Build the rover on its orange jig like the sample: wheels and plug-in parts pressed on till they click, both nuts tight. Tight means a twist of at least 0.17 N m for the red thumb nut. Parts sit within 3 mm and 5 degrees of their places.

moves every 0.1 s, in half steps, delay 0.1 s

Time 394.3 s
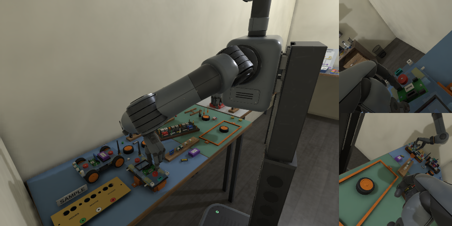C525 R581625543500600500440500420031t517514609i527579610m506544575r487540567e664559518 L481637414502600499436502577012t525475624i526428626m506465576r488467568e485551363

L494500506496488495500
L494500506493488496500
L497502505492488497500
L500504504492492502500
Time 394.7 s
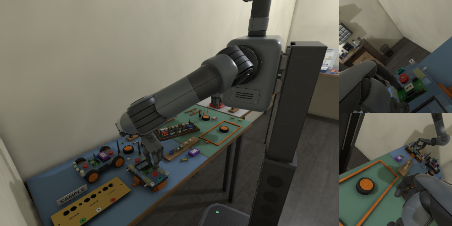C525 R581625543500600500440500420031t517514609i527579610m506544575r487540567e664559518 L480637414507600496430508571011t524474624i526428626m506465576r488467568e485552365

L502506504492498509500
L503508502492500509500
L503508502493502507500
L502510501494502506500
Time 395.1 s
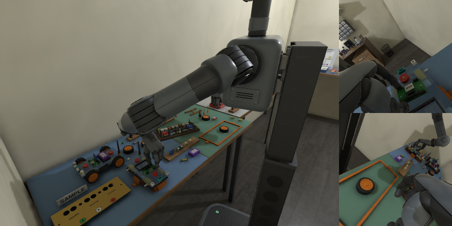C525 R581625543500600500440500420031t517514609i527579610m506544575r487540567e664559518 L480638415502599490428509569011t524474624i526427626m506465576r488467568e484553368

L502510501497500505500
hold
hold
hold
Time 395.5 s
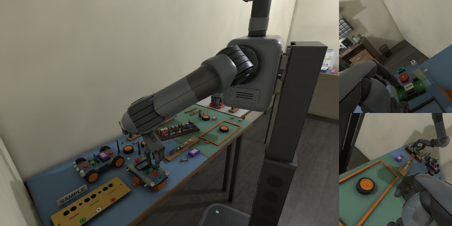C525 R581625543500600500440500420031t517514609i527579610m506544575r487540567e664559518 L480638415499599487428508569011t525474624i526427626m506465576r488467568e484554369

L501504498
L501500498
L500500500500496500500
L499502502500494500500
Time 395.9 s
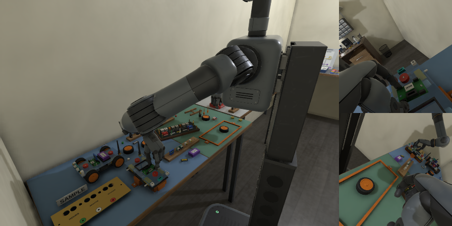C525 R581625543500600500440500420031t517514609i527579610m506544575r487540567e664559518 L480638415499599487428508569011t525473624i526427626m506465576r488467568e484553369

L498502503500494500500
L498502503500494500500
hold
L499504502
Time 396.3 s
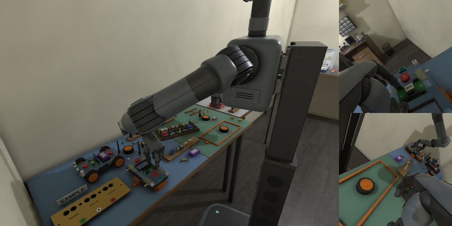C525 R581625543500600500440500420031t517514609i527579610m506544575r487540567e664559518 L479638415499599487425508566011t524473624i526427626m506465576r488467568e484554369

L500504500t500503500
L500506500t501506500
Lt501508500
Lt501507501
